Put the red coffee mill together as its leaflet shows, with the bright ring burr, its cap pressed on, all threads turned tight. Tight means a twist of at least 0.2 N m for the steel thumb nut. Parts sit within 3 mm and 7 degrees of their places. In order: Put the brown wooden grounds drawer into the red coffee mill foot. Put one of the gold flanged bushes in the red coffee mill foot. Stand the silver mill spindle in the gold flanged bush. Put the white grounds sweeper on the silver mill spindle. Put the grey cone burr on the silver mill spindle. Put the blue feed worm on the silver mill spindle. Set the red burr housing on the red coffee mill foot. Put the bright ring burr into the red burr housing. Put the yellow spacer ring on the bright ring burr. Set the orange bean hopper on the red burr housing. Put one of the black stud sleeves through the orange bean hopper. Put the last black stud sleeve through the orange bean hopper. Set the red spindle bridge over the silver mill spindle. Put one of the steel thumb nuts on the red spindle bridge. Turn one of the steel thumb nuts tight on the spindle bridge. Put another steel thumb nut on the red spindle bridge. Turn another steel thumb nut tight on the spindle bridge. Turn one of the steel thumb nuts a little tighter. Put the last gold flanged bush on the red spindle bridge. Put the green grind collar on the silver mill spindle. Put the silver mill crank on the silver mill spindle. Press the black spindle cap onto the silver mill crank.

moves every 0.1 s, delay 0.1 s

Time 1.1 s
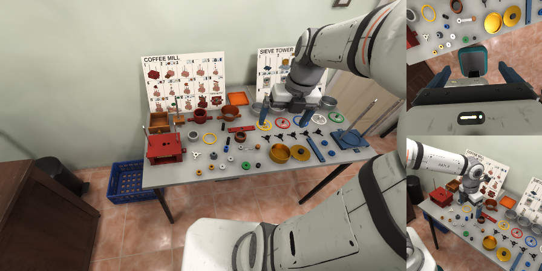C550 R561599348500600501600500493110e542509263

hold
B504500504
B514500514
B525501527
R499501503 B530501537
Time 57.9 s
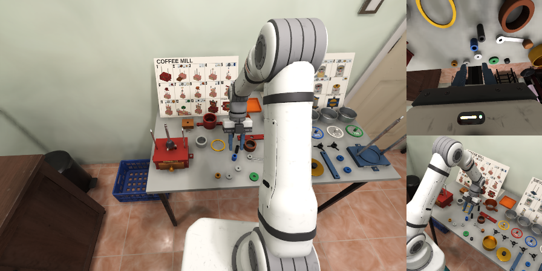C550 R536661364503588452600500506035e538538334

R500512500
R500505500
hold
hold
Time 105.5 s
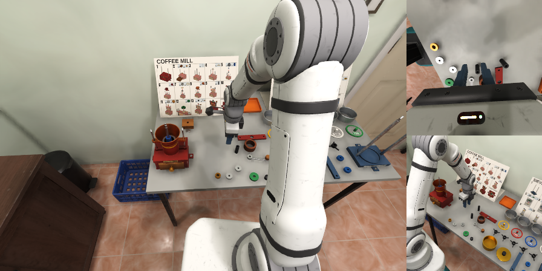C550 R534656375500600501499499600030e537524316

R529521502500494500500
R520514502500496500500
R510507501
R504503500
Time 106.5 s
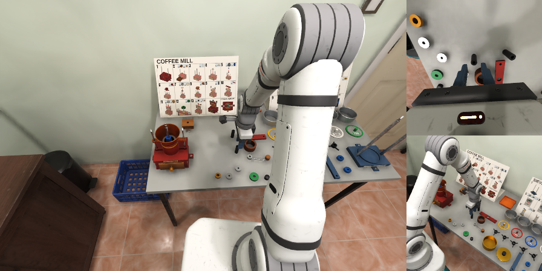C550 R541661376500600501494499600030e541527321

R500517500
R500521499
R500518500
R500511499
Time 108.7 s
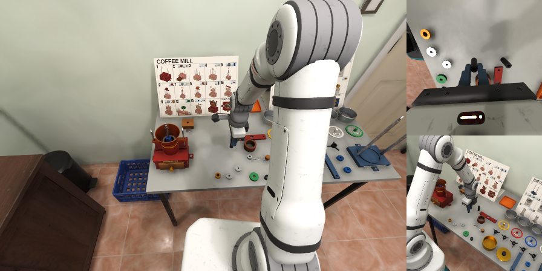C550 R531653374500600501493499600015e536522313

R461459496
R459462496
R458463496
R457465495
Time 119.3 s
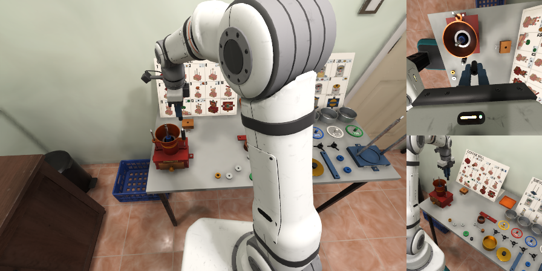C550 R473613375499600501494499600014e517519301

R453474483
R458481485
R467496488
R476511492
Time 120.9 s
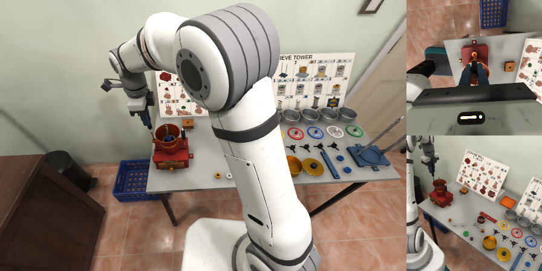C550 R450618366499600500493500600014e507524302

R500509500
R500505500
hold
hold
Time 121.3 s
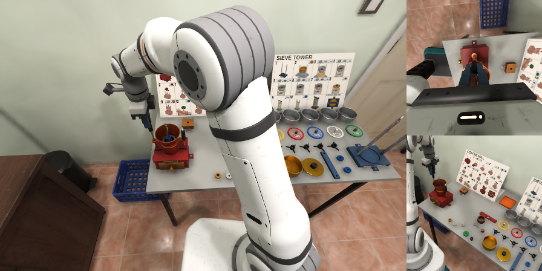C550 R450620367499600500493500600014e506524303

R500507500
R500516500
R500525499
R500529500
R500526500
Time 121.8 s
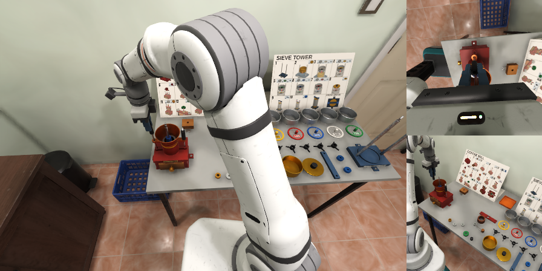C550 R450627367499600500493500600014e504526306

R500520500
R500513500
R501509500
R500504500
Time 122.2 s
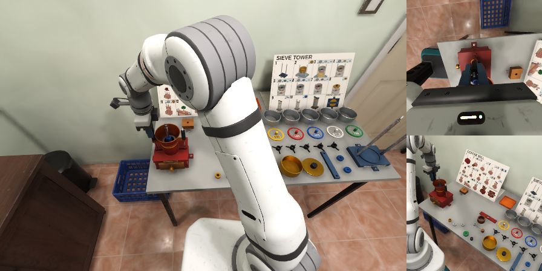C550 R450635367499600500493500600014e502528308

hold
hold
R500501500500500500512
hold
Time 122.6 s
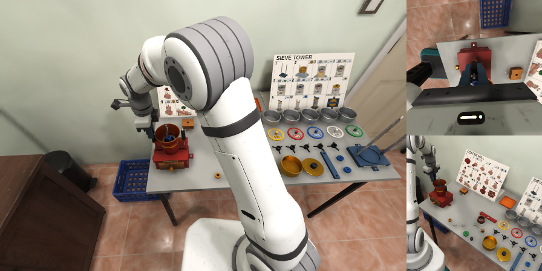C550 R450635367499600500493500600014e502528308

hold
hold
hold
hold
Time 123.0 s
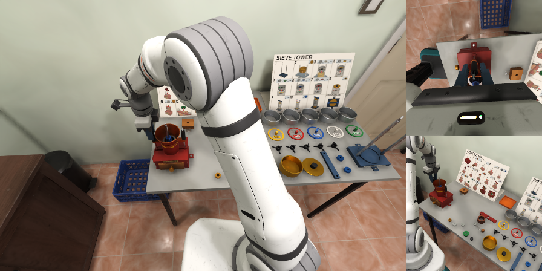C550 R450636367499600500493500600026e502528308

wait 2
R500491499
R501480500
R504466501
R508458502
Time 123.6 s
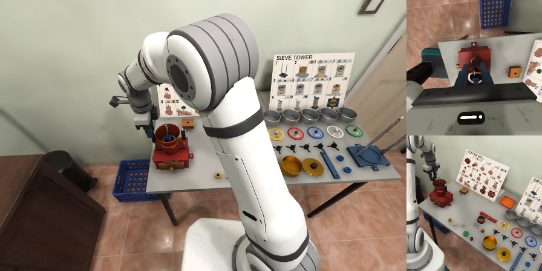C550 R451629367499600500493500600026e505526306

R517458505
R528465507500500500516
R540481510
R549496512
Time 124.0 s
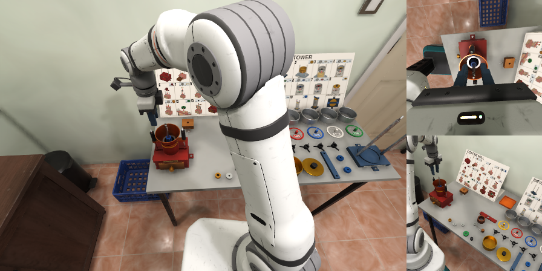C550 R464615370499600500493500600042e513521301

R553510513
R553517514
R552521513
R552522513
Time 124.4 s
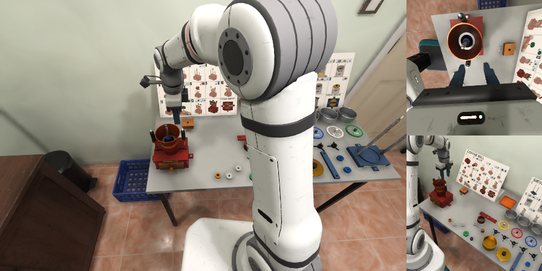C550 R482621375499600500493500600042e521519303

R552522513
R552522513
R551522513
R552522513
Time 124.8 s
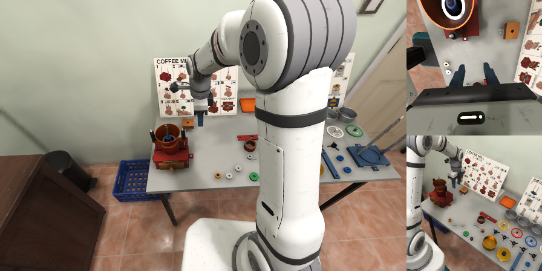C550 R503630380499600500493500600042e527520307

R552521513
R552522513
R551521513
R551522513
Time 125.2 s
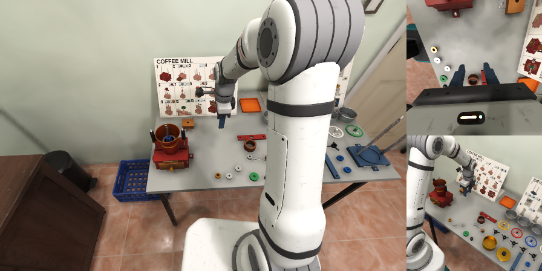C550 R524639386499600500493500600042e534523314

R552522513
R552522513
R552521513
R551522513
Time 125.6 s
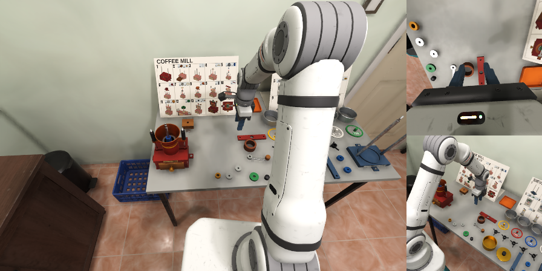C550 R545647391499600500493500600042e543528322

R550525513
R547528512
R537533509
R524536505
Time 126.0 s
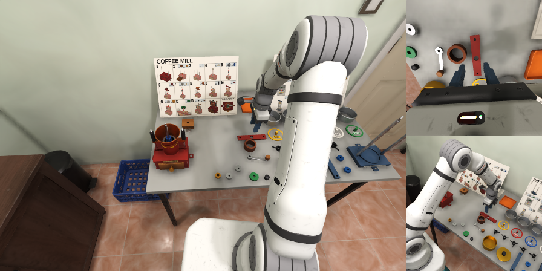C550 R564661397499600500493500600042e552536331

R512532503
R504523501
R501512500
hold
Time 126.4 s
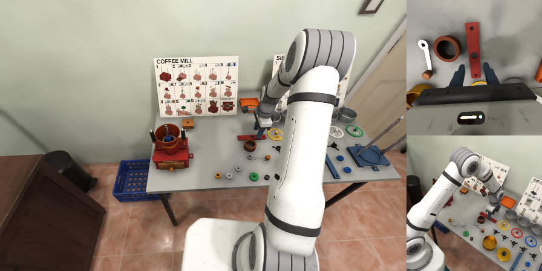C550 R567669397500600500493499600042e555542336

R500501500
hold
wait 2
R500507500
R500515500
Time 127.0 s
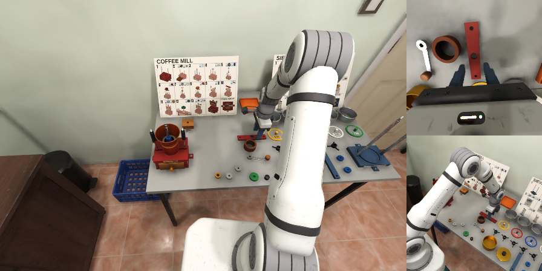C550 R567670397500600501493499600042e555542337

R500519501
R500516501
R500510500
R500504500501500499500
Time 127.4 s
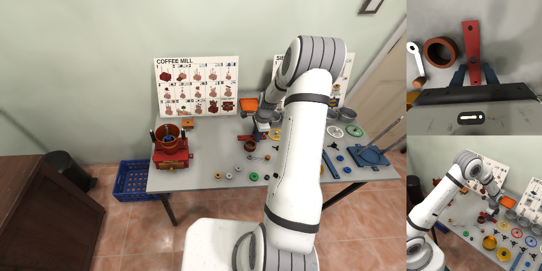C550 R567676398500600501493499600042e556546340

hold
hold
hold
R500500500500500500475
hold
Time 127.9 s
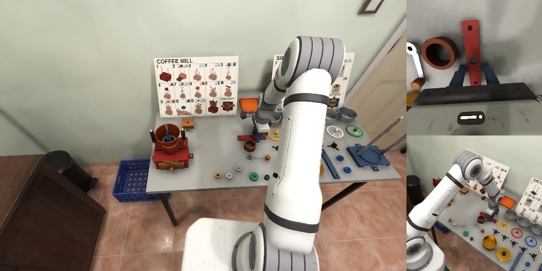C550 R567676398501600501493499600039e556546340

hold
hold
hold
hold
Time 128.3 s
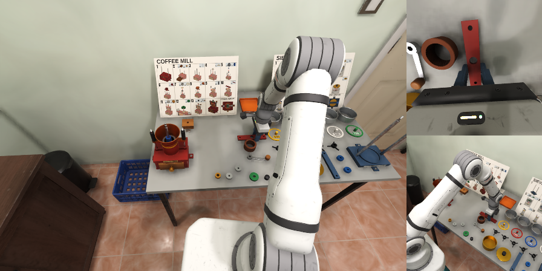C550 R567676398501600501493499600027e556546340

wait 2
R499491500
R497482499
R491470497
R482463495
R469462493
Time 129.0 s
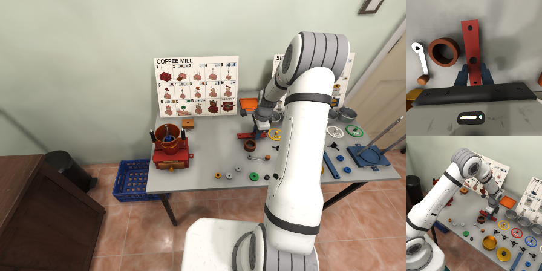C550 R563667396501600501493499600027e553539335

R459466490
R454470488
R453470488
R453470488
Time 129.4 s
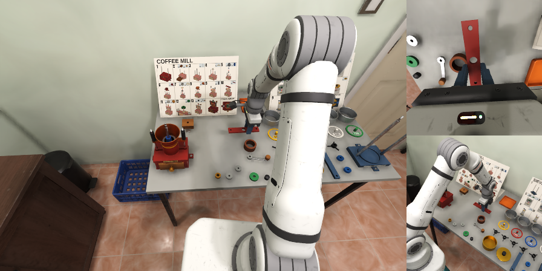C550 R546654392501600501493499600027e543530326

R453471488
R453471488
R453470488
R452470488
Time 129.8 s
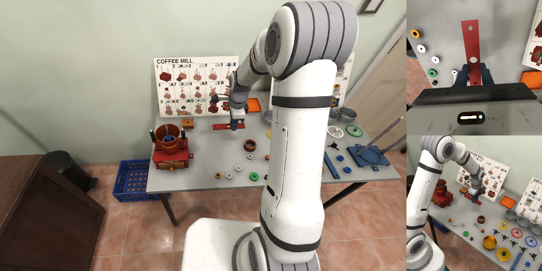C550 R529644388501600501493499600027e535524316

R453471488
R453471489
R453470489
R453470488
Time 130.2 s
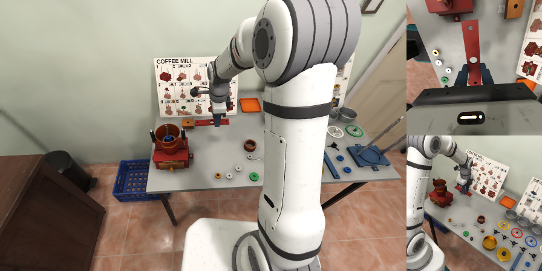C550 R507630382501600501493499600027e528520308

R453471488
R453471489
R453471489
R455472489
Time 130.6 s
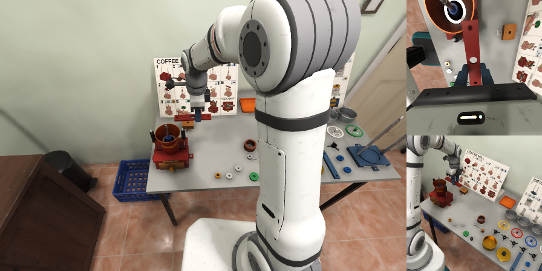C550 R491620378500600501493499600027e523518302

R459475489
R467483491
R475492494
R485504497
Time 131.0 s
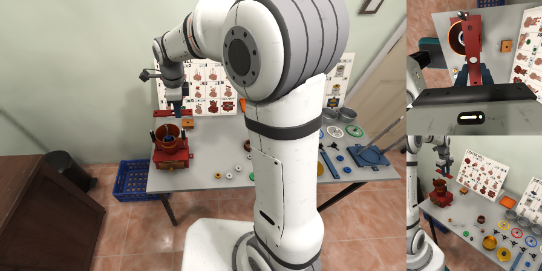C550 R475612373500600501493499600027e519518300

R492511498
R498510499
R500505500
hold
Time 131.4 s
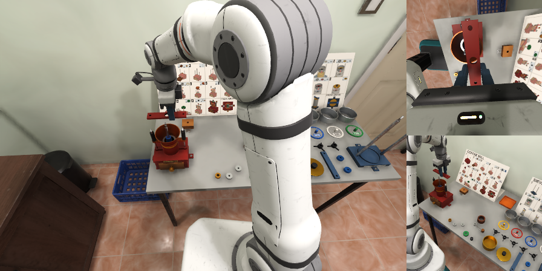C550 R473615373500600501493499600027e518519301

hold
hold
R499500495
R497502490
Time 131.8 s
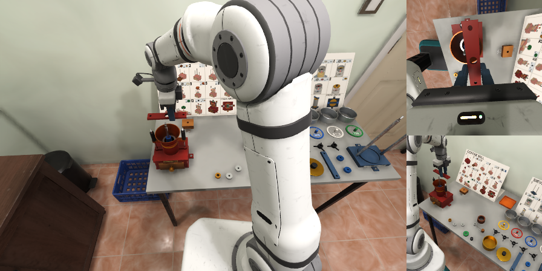C550 R472616372500600501493499600027e518519301

R496504487
R495506487
R497512491
R499518496
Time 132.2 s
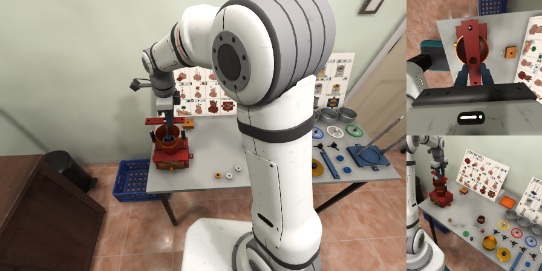C550 R471620368500600501493499600027e517519299

R500519499
R500516500
R500511500
R501509500
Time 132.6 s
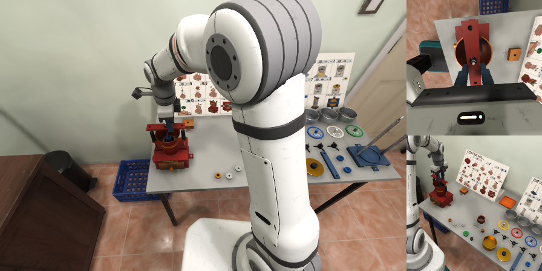C550 R471626368500600501493499600027e515520302

R500509500
R500510500
R500510499
R500508500
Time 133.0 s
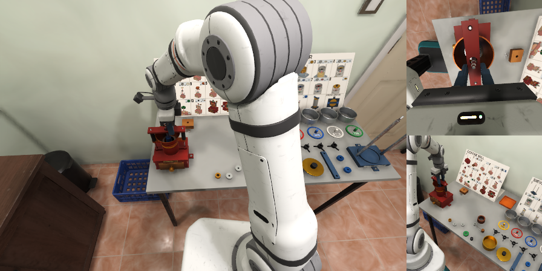C550 R471630368500600501493499600027e514521303

R500504500
hold
hold
R500500500499500500511
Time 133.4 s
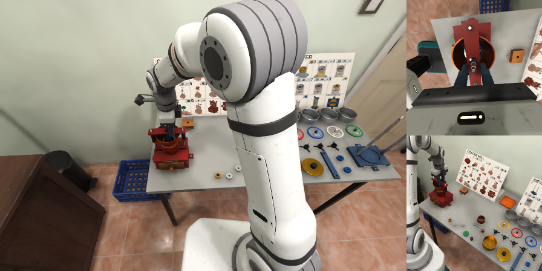C550 R471631368500600501493499600027e514522304

hold
hold
hold
hold
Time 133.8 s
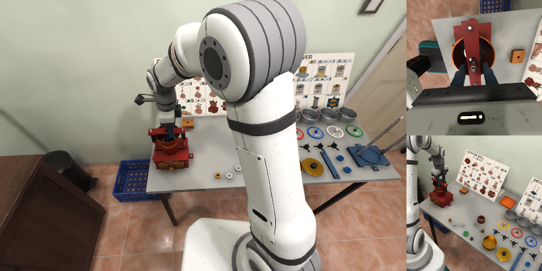C550 R471631368500600500493500600038e514522304

hold
R500491499
R501480499
R505468498501498500500
R512465495500495500500
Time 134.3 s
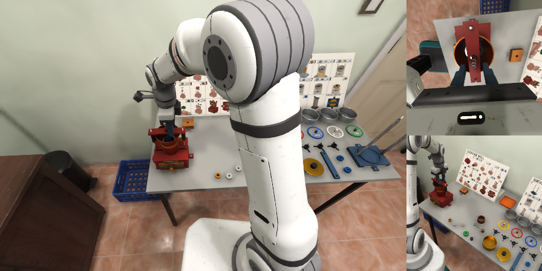C550 R471624368500600501492499600038e516520301

R521475490500492500500
R530492486500489500500
R538511483500485500500
R543524481500483500500
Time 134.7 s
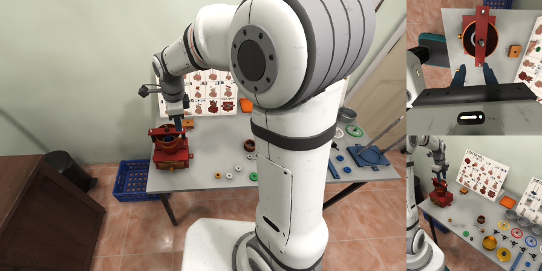C550 R483620363500600501477499597038e524515294

R545532480500483500500
R545534480500483500500
R545535480500482500500
R545534480500482500500
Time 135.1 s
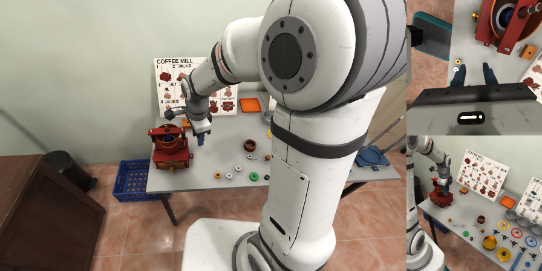C550 R501633355499600501454499589038e529514291

R545534480500483499500
R545535480500483499500
R543537481500483499500
R541538482500484500500
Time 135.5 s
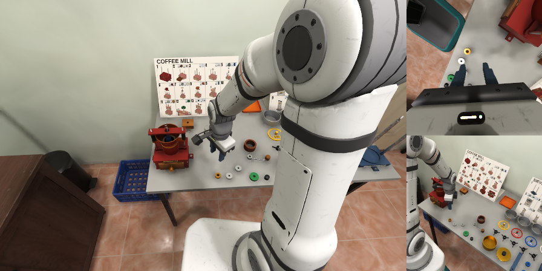C550 R521650347499600501432499574038e533514295

R532541486500487500500
R522541490500492500500
R510535495500496499500
R504525498
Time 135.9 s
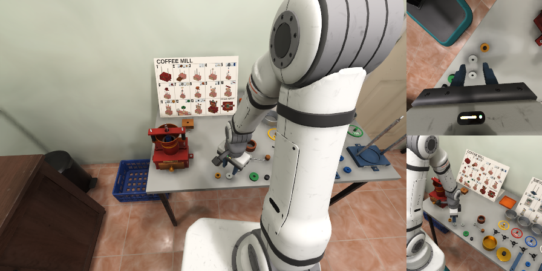C550 R528664343499600501425499567038e534520308

R501514499
hold
hold
hold
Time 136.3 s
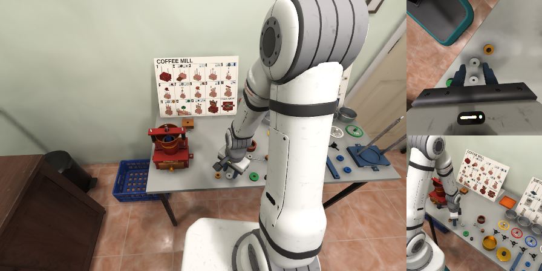C550 R529668343500600501425499566038e534522312

hold
R500509500
R500517500500499500500
R500520500
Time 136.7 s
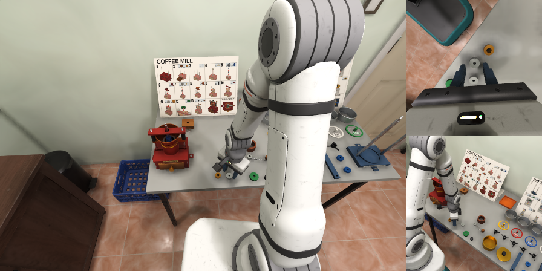C550 R529671343500600501425499566038e533524316

R499517500
R500510499
R500505500
hold
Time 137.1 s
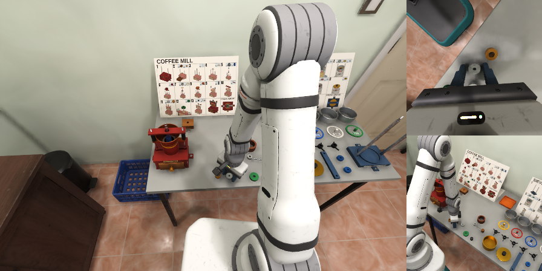C550 R529676343500600501425499566038e532527321

hold
R500499500500500500478
hold
R500500500
hold
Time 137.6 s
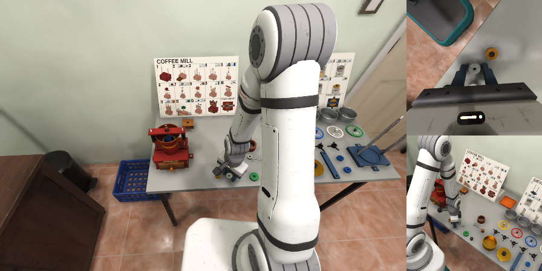C550 R529676343500600501425499566027e532527321

hold
hold
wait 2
R500491500
R499481500
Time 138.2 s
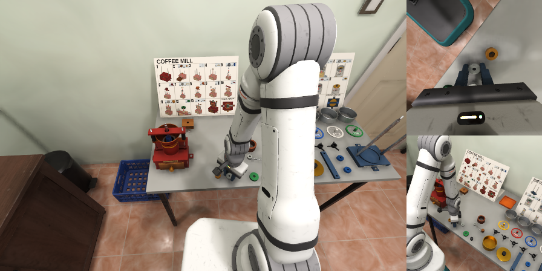C550 R529675343500600501425499566026e532527319

R498467501500499500500
R495458502500497500500
R490451506500494500500
R484449508500490500500
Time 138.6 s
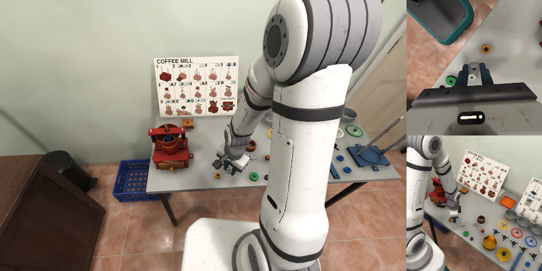C550 R527659344500600501422499563026e534518304

R477451513500486500500
R471455516500482500500
R465461520499479501500
R460466522499476501500
